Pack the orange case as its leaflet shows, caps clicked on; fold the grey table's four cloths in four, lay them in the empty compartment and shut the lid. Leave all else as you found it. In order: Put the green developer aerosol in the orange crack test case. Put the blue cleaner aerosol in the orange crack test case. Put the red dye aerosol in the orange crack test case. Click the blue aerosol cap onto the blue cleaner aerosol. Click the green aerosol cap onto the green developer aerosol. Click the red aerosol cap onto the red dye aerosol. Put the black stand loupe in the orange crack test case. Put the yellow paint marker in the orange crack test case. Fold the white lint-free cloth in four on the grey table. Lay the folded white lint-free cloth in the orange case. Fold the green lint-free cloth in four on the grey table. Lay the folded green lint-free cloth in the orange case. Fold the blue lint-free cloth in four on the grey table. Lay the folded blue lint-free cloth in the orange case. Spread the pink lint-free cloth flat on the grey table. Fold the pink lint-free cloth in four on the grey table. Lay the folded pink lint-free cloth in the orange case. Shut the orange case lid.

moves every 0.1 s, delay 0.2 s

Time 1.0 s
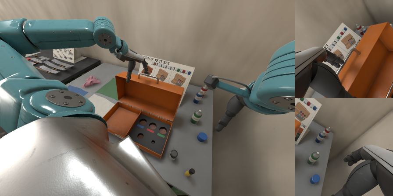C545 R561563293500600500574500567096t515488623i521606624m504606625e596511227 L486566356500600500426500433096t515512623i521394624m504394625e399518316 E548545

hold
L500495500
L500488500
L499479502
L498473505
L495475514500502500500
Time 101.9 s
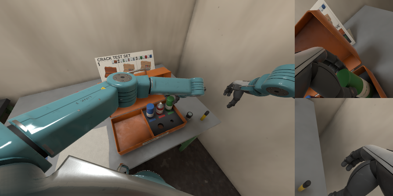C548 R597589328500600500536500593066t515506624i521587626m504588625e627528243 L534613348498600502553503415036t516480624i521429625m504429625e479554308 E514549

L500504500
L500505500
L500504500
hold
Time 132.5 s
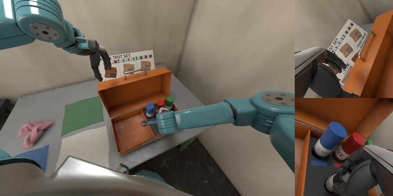C548 R518625317500600500524500597022t515526624i522562626m504564625e581553285 L454557336500600500490500401066t515494624i521413626m504413625e382519289 E514549

R500502500
R500505500
R500506500
R501507500
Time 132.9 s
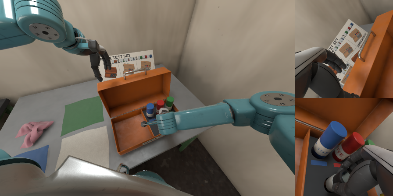C548 R518626317501600501524499597022t515526624i522562626m504564625e581553285 L454557336500600500490500401066t515494624i521413626m504413625e382519289 E514549

R500506501
R500506501
R500507500
R501507500
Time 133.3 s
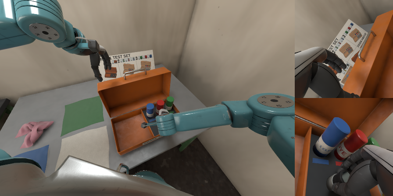C548 R518628317501600501524499597022t516526624i522562626m504564625e581555285 L454557336500600500490500401066t515494624i521413626m504413625e382519289 E514549

R501506500
R500505500
R500504501
hold
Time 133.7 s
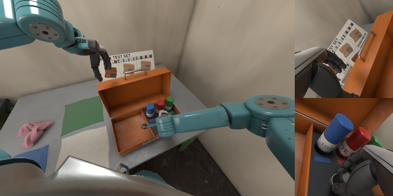C548 R518631317501600501524499597022t516526624i522562626m504564625e580556285 L454557336500600500490500401066t515494624i521413626m504413625e382519289 E514549

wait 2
Rt501509498i499494498m500498499
Rt500501500i500500501m500500501
Rt500499500i500501500m500501500
Rt500499500i500502500m500502500
Rt500499499i500502499m500503499
Rt500498500i500503500m500503500
Rt500492500i500511500m500509500
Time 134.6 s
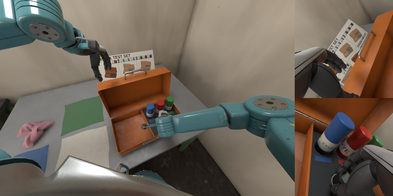C548 R518632317501600501524499597026t516523625i522564626m504565625e580557285 L454557336500600500490500401066t515494624i521413626m504412625e382519289 E514549

Rt499489500i500513500m500510501
Rt499494500
Rt499500500i499504500m500504500
hold
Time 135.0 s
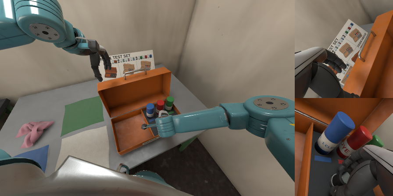C548 R519632317501600501524499597042t516516625i522573626m504573625e580557285 L454557336500600500490500401066t515494624i521413626m504412625e382519289 E514549

Rt500502500
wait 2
R500494499
R500486499
R500479500
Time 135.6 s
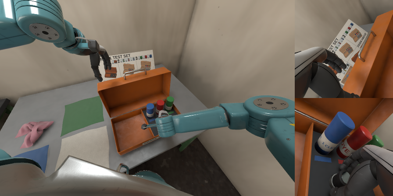C548 R518632317501600501524499597046t515516624i521577626m504577625e580557285 L454557336500600500490500401066t515494624i521413626m504412625e382519289 E514549

R500474500
R502469501
R505468501
R514470503
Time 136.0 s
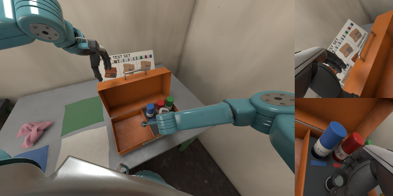C548 R518624317501600501524499597046t515516624i521577626m504577625e581552285 L454557336500600500490500401066t515494624i521413626m504413625e382519289 E514549

R526475505
R538484508
R545491509
R548495510
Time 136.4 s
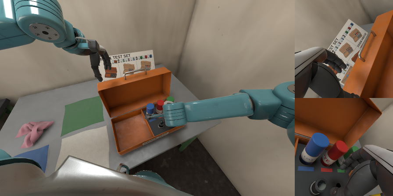C548 R525611318501600501524499597046t515516624i521577626m504577625e589544284 L454557336500600500490500401066t515494624i521413626m504413625e382519289 E514549

R549496510
R549496510
R549496509
R549496510
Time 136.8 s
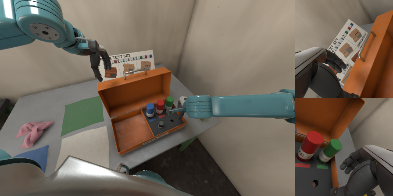C548 R544608322501600501524499597046t515516624i521577626m504577625e605539274 L454557336500600500490500401066t515494624i521413626m504413625e382519289 E514549

R549496510500501500500
R549496510
R549497510
R547499510500500500500
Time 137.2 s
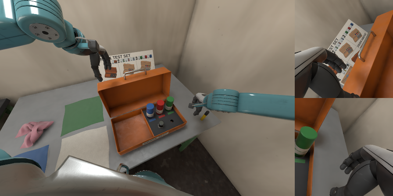C548 R565607326500600501524499597046t515516624i521577626m504577625e617537262 L454557336500600500490500401066t515494624i521413626m504412625e382520289 E514549

R542504508e510496483
R528512505e505501491
R514518503500500500500
R505518501
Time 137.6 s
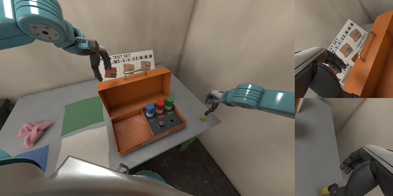C548 R584607330500600500524500597046t515516624i521577626m504577625e623535252 L454557336500600500490500401066t515494624i521413626m504413625e382519289 E514549

R501514500
R499508500 L500500500
hold
R500500500
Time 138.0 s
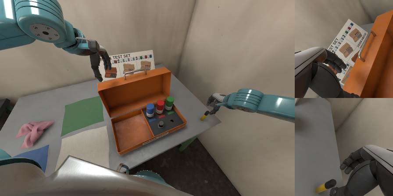C548 R588613331500600500524500597046t515516624i521577626m504577625e623538252 L454557336500600500490500401066t515494624i521413626m504413625e382519289 E514549

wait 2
R500503500
R500508500
R500513500
R500516500
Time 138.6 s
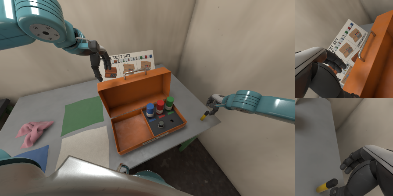C548 R588615331500600500524499597046t515516624i521577626m504577625e623539252 L454557336500600500490500401066t515494624i521413626m504413625e382520289 E514549

R500518500
R500518500
R500514500
R500510500
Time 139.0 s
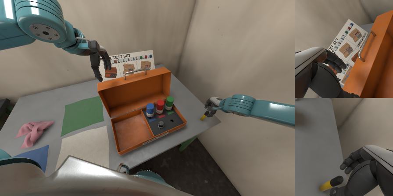C548 R588621331500600500524500597046t515516624i521577626m504577625e622542254 L454557336500600500490500401066t515494624i521413626m504413625e382520289 E514549

R500505501
R500502500
hold
hold
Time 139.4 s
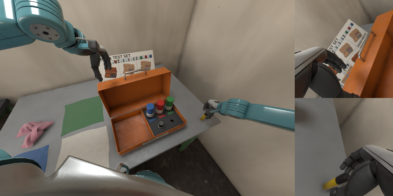C548 R588625331500600500524500597046t515516624i521577626m504577625e621545254 L454557336500600500490500401066t515494624i521413626m504413625e382520289 E514549

hold
Rt500505500i500493500m500495500
hold
Rt500505500i500493500m500495500
Rt500504500i500493500m500495500
Rt500504500i500493500m500495500
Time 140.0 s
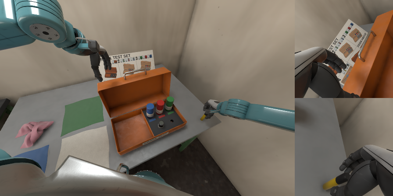C548 R588626331500600500524500597038t515519624i521572626m504573625e622545254 L454557336500600500490500401066t515494624i521413626m504413625e382520289 E514549

Rt500504500i500493499m500495500
Rt500505500i500493499m500495500
Rt500505500i500494500m500495500
Rt500505500i500495500m500495500
